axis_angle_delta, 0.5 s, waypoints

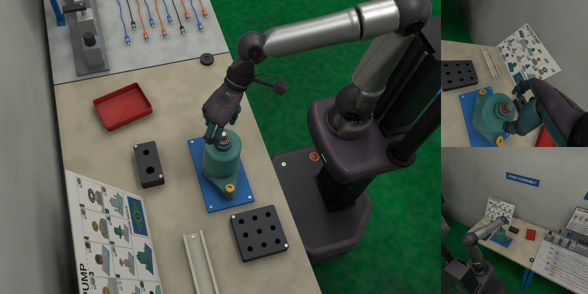R 481 38 1079, 0 0 -100, 80 60 0, 63, tips 15 8 124, 24 86 126, 6 86 125, -10 40 64, -21 39 58. Base. Camera 686 576 2022, -17 -46 -87, -96 28 4

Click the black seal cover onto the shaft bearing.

position: -2.0 -11.0 1.5; rotation: -0.02 0.00 -1.00 6.4; gripper: 6.6; thumb: 0.0 -0.2 0.0; index: 0.0 0.1 0.0; middle: 0.0 0.1 0.0; ring: 0.0 0.0 0.2; little: 0.0 0.0 0.2
base: 0.0 0.0 0.0
